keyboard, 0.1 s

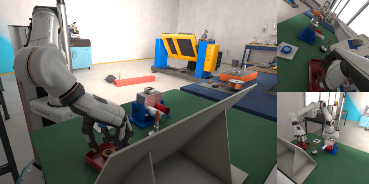R -88 335 426, 0 100 0, 94 0 33, 42, tips 21 35 176, 34 98 178, 9 98 178, -14 58 88, -31 56 82. Camera 381, 1 34 94, 100 -3 0

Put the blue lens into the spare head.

> a3 r7 w10 z8 ring 0 0 1
